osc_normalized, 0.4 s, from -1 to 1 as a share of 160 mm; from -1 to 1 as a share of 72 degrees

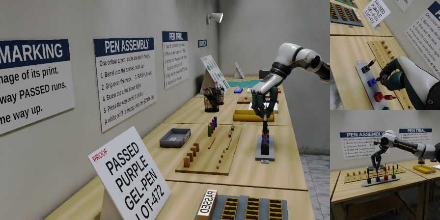R 494 -318 130, 0 1 -100, 92 -40 0, 0, tips 14 39 124, 25 54 126, 6 54 125, -10 41 58, -22 41 53. Base. Camera 1478 355 394, -62 -76 -20, -77 64 -5

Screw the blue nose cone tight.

[0.004, 0.003, -0.003, 0.001, 0.001, -0.624, 1.00, 0.000, 0.000, 0.000, 0.000, 0.000, 0.000, 0.000, 0.000, 0.000, -0.005, 0.015, -0.012, -0.002, 0.005, -0.011, 0.000, 0.000, 0.000]
